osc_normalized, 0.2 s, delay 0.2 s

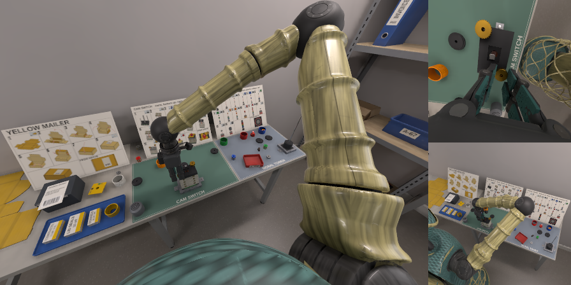R 527 -15 133, -1 0 -100, -100 7 1, 23. Base. Camera 128 -30 637, 70 -27 -66, -36 -93 0

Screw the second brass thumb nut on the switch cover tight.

[0.021, -0.017, 0.000, -0.008, -0.003, -0.669, 0.69, 0.000, 0.000, 0.000]
